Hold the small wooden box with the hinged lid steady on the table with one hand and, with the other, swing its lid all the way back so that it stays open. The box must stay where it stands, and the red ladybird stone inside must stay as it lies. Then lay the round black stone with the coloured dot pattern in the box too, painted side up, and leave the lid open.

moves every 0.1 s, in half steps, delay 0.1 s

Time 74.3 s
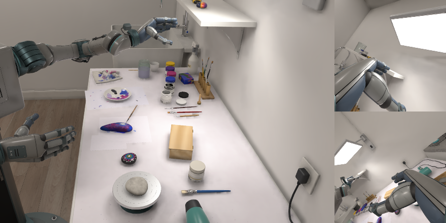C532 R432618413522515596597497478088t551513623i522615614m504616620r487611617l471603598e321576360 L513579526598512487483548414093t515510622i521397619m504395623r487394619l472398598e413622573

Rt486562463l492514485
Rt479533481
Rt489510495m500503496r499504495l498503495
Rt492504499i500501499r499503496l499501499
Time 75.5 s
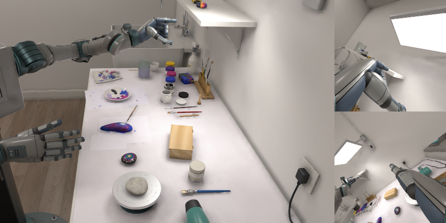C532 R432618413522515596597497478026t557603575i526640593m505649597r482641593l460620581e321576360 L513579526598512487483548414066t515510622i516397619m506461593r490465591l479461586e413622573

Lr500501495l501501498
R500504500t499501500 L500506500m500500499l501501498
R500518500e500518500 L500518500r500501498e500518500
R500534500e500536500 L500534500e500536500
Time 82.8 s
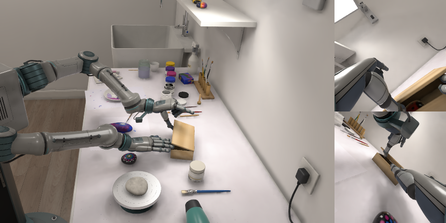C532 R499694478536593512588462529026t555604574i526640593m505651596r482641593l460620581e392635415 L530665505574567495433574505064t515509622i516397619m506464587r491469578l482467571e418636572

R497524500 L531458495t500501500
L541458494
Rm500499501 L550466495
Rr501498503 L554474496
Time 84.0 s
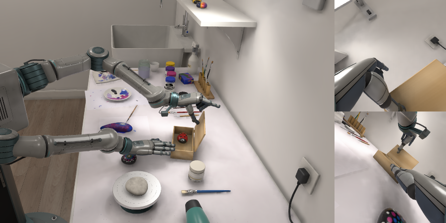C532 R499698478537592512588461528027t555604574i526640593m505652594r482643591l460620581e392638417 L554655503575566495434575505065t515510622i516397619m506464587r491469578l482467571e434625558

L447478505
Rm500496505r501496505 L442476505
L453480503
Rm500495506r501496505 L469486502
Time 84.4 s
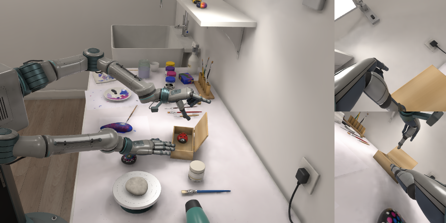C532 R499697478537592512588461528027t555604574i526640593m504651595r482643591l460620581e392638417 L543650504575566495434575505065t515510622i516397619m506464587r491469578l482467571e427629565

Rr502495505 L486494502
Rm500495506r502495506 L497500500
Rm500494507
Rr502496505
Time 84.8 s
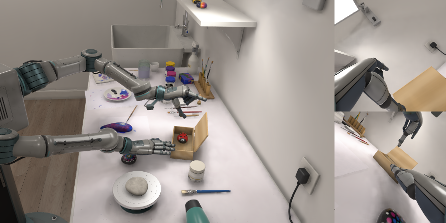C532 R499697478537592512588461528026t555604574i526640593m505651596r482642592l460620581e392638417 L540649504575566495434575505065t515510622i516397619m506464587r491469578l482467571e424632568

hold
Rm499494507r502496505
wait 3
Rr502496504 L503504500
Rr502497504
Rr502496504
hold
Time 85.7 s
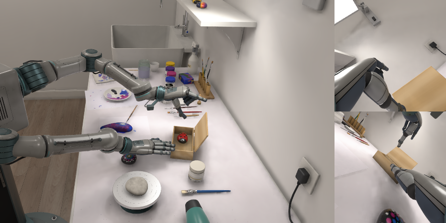C532 R499697478538592512587461529026t555604574i526640593m504650597r482641593l460620581e392638416 L540649504575566494434575505065t515510622i516397619m506464587r491469578l482467571e424632568

Rr502497503
R493500498m500494507r502496504 L496504498497502500500
R487484495 L485508492494510497500
R469480482r502496504 L472514488492520494500
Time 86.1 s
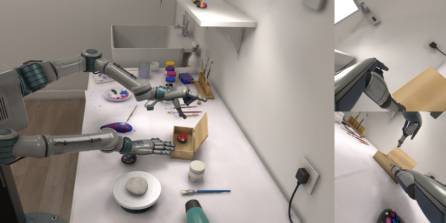C532 R499697478537592512587461529026t555604574i526640593m504649597r483641593l460620581e391638416 L540649504575566494434575505065t515510622i516397619m506464587r491469578l482467571e424632568

R443484466m499495505r500501500 L462518483488528493500
R425490452m500499501r499503497e472480400 L454520477488532493500
R418494448m500504495r498503496e462490398 L451522474489534494500
R417496446m500506493 L451526474493536498500e460536516
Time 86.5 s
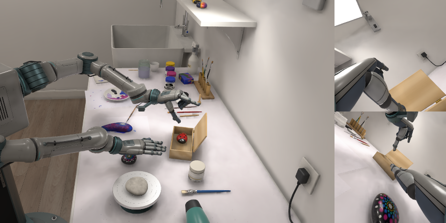C532 R488694471536592512588462529023t555604574i526640593m504643604r484639595l460620581e388633401 L532653499575561475440579511065t515510622i516397619m506464587r491469578l482467571e417638572

R415494448r499501499 L451526474496538501500e464528512
R415494448 L450524473498538504500
R414498446 L450526473501536507500
R417496446e439492429 L453522473505536509500
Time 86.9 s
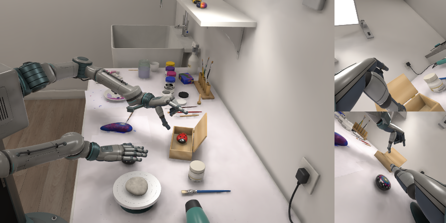C532 R470693460536592512588462528026t555604574i526640593m504649597r482641593l460620581e378630382 L521658493565560454444579524065t515510622i516397619m506464587r491469578l482467571e409645575

R417496446e433498431 L456522473510536510500
R417496446 L456520473512534510500
R417496446500498500500 L458518473515532510500
R420496449 L461518473518530511500
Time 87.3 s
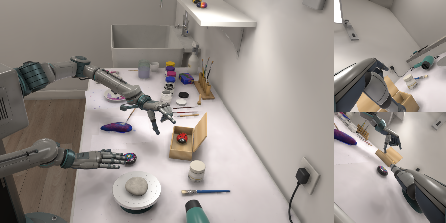C532 R452692448536593512588462528026t555604574i526640593m504649597r482641593l460620581e364629367 L510663487547567443448574543065t515510622i516397619m506464587r491469578l482467571e407643576

R424496454 L464516473521528511500
R435498460e429496465 L465516475524526511500e513476499
R456498470e446502477 L465514475527524511500e521466494
R474500484 L467514473529522511500
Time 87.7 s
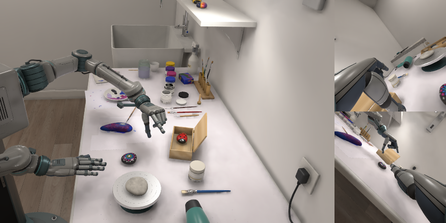C532 R437691438536592512588462529026t555604574i526640593m504649597r482641593l460620581e347628358 L501667481530579446454561564065t515510622i516397619m506464587r491469578l482467571e410636576

L467516473531518510500
R499502499 L470512476532514508500
L470512476534512507500
L468512475535508503500
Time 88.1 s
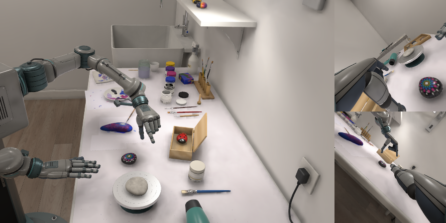C532 R433691436536593512588462529026t555604574i526640593m504649597r482641593l460620581e343628356 L494671477518591463461541582065t515510622i516397619m506464587r491469578l482467571e415630574

L467512473535504500500
L467514473537500496500
L467516476536496491500
L467514476532494487500
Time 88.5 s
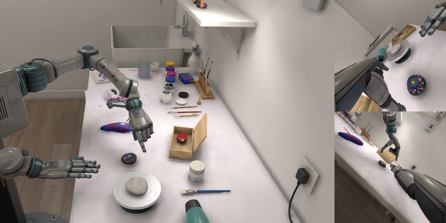C532 R433691435536593512588462529026t555604574i526640593m504649597r482641593l460620581e343628356 L487674472518598489464517592065t515510622i516397619m506464587r491469578l482467571e421629570

L468514478527492485500
L472512482522492485500
L479508487516494488500
L489504491509496492500
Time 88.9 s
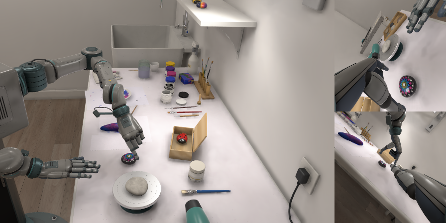C532 R433691435536593512588462529026t555604574i526640593m504649597r482641593l460620581e343628356 L481677469528595510459502591065t515510622i516397619m506464587r491469578l482467571e426629566

L496502496503498497500
hold
hold
hold
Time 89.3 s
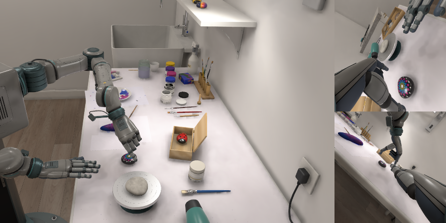C532 R433691435536593512588462529026t555604574i526640593m504649597r482641593l460620581e343628356 L479678468531594515458500591065t515510622i516397619m506464587r491469578l482467571e427629565

hold
hold
L499498501
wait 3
L494520503t500494500i499504501
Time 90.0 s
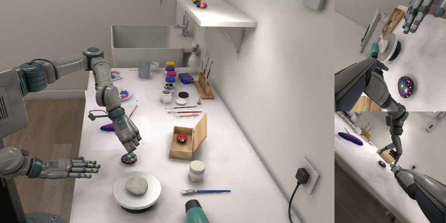C532 R433691435536593512588462529026t555604574i526640593m504649597r482641593l460620581e343628356 L479677468531594515458500591065t515510622i516397619m506464587r491469578l482467571e427629565

L491540505
L494546505t500494500i500503501
L496542504t500494500
L499534501
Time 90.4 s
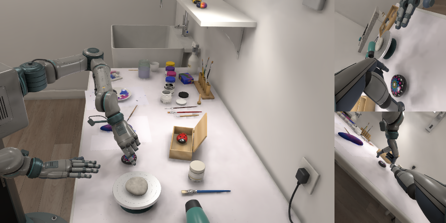C532 R433691435536593512588462529026t555604574i526640593m504649597r482641593l460620581e343628356 L478685469531594514457500590057t515504622i515401620m506464587r491469578l482467571e427629566

L497528500i500503501
L497516500i500504501
L500506500i500501500
Lt502491501i500507502m500501499r500500498l501500499
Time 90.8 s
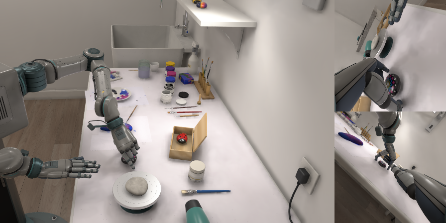C532 R433691435536593512588462529026t555604574i526640593m504649597r482641593l460620581e343628356 L478689469531594515457500590051t513500622i516404621m506464587r491469578l482467571e427630566

Lt502479500i500517502m500502496r500501496l501501496
Lt503464496i501532501m500502496r500501496
Lt502498500i499500500m500499501r500500501l500500502
Lt503505500i500503500
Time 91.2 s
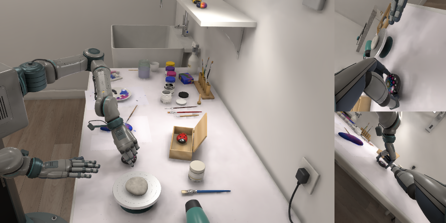C532 R433691436536593512588462529026t555604574i526640593m504649597r482641593l460620581e343628356 L478689469531594515457499590030t512487622i516419623m506465584r492469575l482468567e427630565

Lt503502501i500511500m500499501r500500501l501499502
Lt503495500i501517499m500502496r500501496l502500497
L500502503t503489500i501517499
L501480504t504489499i501514499m500502496r500501496l502501496
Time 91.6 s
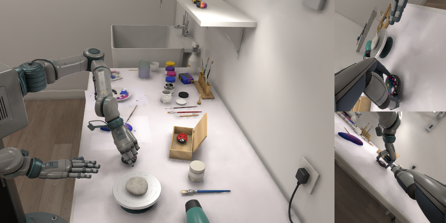C532 R433691435536593512588462529026t555604574i526640593m504649597r482641593l460620581e343628356 L478689468531594515458500591031t512490622i515422623m506465584r492469577l482468569e427630565

L507456504500504500500t504485498i502517498m500501496r500501496l501501496
L528438509500514500500t501482497m500501496r500501496l501501496
L548434516500522500500t499485497m500501496r500501496l501501496
L562444522500530500500i501517498m500501496r500501496l501500496
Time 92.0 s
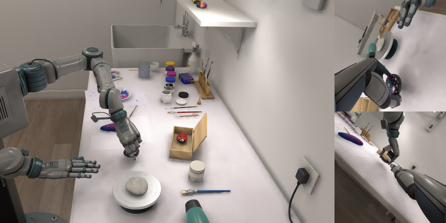C532 R433691435536593512588462529026t555604574i526640593m504649597r482641593l460620581e343628356 L482680470532594513464499593029t515489622i516422623m506467578r492471571l483470563e426629566

L569454524500536500500i501518498m500501496r500501496
L573462525499536499500m501501496r500501496l501500498
L573468525499536499500t499487498m501500496r500500496l500500498
L571478526500538500500e528502474
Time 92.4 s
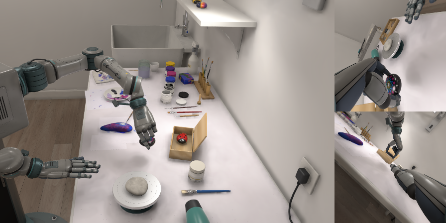C532 R433691435536593512588462529026t555604574i526640593m504649597r482641593l460620581e343628356 L497670475534594504489500599028t514488622i515422623m507468573r492472567l483470559e427628566

L571488526500538500500e536504469
Re501500499 L570498525500536500500m500500498r500500497e538506459
L570506525500536500500e545504452
L571514526500536500500e549506441
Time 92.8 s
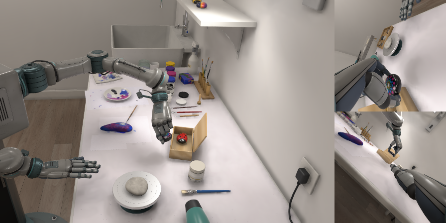C532 R433691435536593512588462529026t555604574i526640593m504649597r482641593l460620581e343628356 L512668480533594494517500599029t514489622i515422623m507468570r492472565l483470557e434629558

L571520526500536500500e549508424
L566522523501532499500
L559522522501528499500
L547516519501522499500
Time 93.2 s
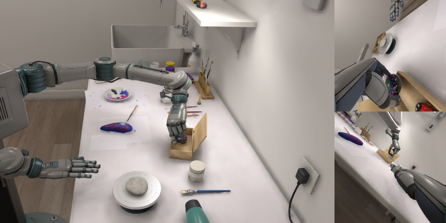C532 R433691435536593512588462529026t555604574i526640593m504649597r482641593l460620581e343628356 L526672485531594485542500591029t514489622i515422623m507468570r492472564l483470557e444630543

L533512515501516499500
L518506511501510499500
Lt499486497l501499500
hold
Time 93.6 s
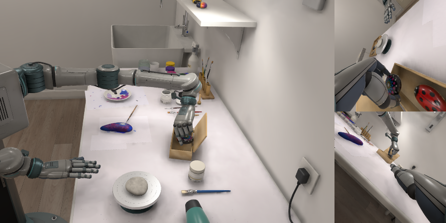C532 R433691435536593512588462529026t555604574i526640593m504649597r482641593l460620581e343628356 L532675487529594482552500585029t514489622i515422623m507468570r492472564l483470557e451631525

hold
hold
hold
L496516501500502500500
L492534500500506500500
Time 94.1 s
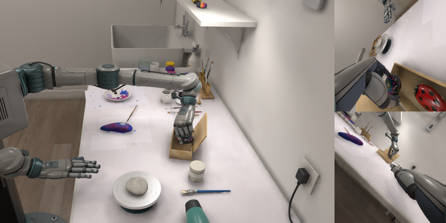C532 R433691435536593512588462529026t555604574i526640593m504649597r482641593l460620581e343628356 L532675487529594482552500585028t513488622i515422623m507468570r492472564l483469556e451631525

L494538500
L497532500
L497530500
L500530500
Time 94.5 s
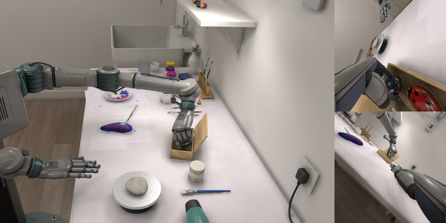C532 R433691435536593512588462529026t555604574i526640593m504649597r482641593l460620581e343628356 L531682487529594482554500584028t512488622i515422623m507468570r492472564l483469556e450633526

L500528500
L500522500
L499512501
hold
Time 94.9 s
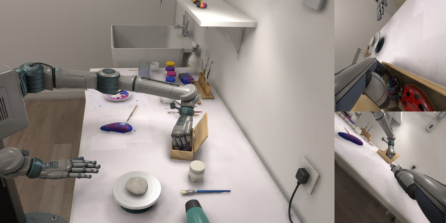C532 R433691435536593512588462529026t555604574i526640593m504649597r482641593l460620581e343628356 L531687487529594482554500584028t512488622i515422623m507468570r492472564l483469556e451636524

hold
hold
Lt502490499i501514499
Lt501497500i501505500r500500499
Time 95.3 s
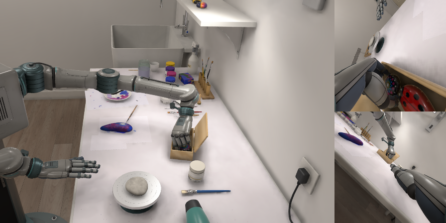C532 R433691435536593512588462529026t555604574i526640593m504649597r482641593l460620581e343628356 L531687487529594482554500584028t511488622i515422623m507468570r492472564l483469556e450636525

Lt500501500i500499500r500500501
Lt500503500i500497500r499500500
L501508501t500505500i500495500r500500499
Lt503507500i500492500m499499508r500500503l500500506
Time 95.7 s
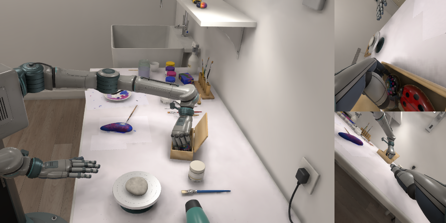C532 R433691435536593512588462529026t555604574i526640593m504649597r482641593l460620581e343628356 L531687487529594481554500584031t510490622i515419623m507468570r492472564l483469557e450636525

Lt505507500i500492499m499498509r499499509l500500505
Lt506506500i500496500m499498509l499499509
L500504503t507505500m500497508l500500504
L500488503t508504500i500501500m500498507r500499503l500500503
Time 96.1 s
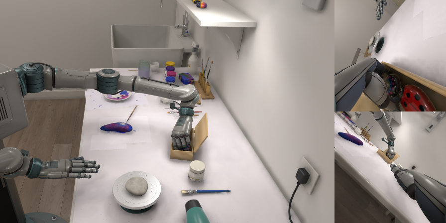C532 R433691435536593512588462529026t555604574i526640593m504649597r482641593l460620581e343628356 L531687487529594482554499584040t511494621i515411622m506466580r491471573l482469564e451636524

L500470503t508503500m500498506r500499503l500499502
L500450500499500501500t502498500r500499503l500499504
L497436500t498496500r500499503l500499505
L483428502t497496500r500499502
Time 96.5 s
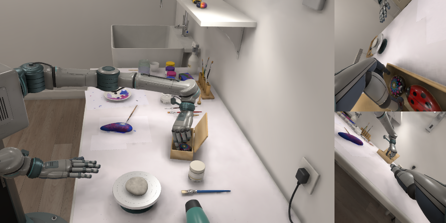C532 R433691436536593512588462529026t555604574i526640593m504649597r482641593l460620581e343628356 L531682487529594482554500584043t519496622i515412622m506464586r491470576l482468567e450633526

L464426506
Re501500499 L439440511e464490596
L420458512
L410468513
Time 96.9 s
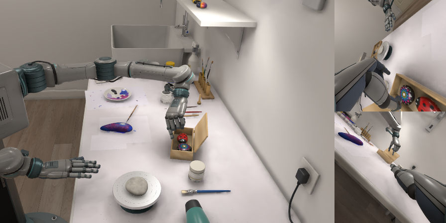C532 R433691435536593512588462529026t555604574i526640593m504649597r482641593l460620581e343628356 L521666489529594482554499584040t516493622i515412622m506464587r491469579l482468570e446629540

L409470514
L423474512
L446482507
L472492502
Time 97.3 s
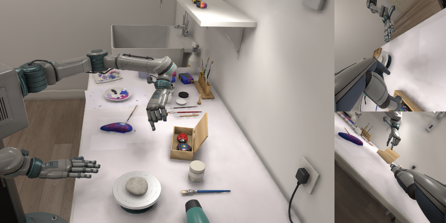C532 R433691436536593512588462529026t555604574i526640593m504649597r482641593l460620581e343628356 L504660491530594482554499584040t516493622i515412622m506464587r491469579l482468570e434628558

hold
L500500500
hold
L500500500
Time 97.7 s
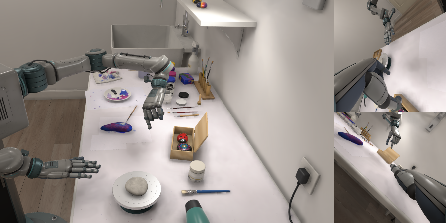C532 R433691435536593512588462529026t555604574i526640593m504649597r482641593l460620581e343628356 L501660492529594482554500584040t516493622i515412622m506464587r491469579l482468570e432628561

hold
hold
hold
hold
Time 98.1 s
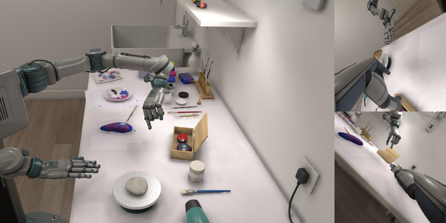C532 R433691435536593512588462529026t555604574i526640593m504649597r482641593l460620581e343628356 L501660491529594482554500584040t516493622i515412622m506464587r491469579l482468570e432628561

hold
hold
hold
hold
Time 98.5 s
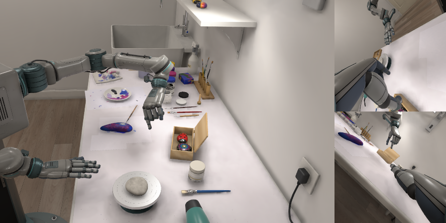C532 R433691435536593512588462529026t555604574i526640593m504649597r482641593l460620581e343628356 L501660492529594482554500584040t516493622i515412622m506464587r491469579l482468570e432628561

done
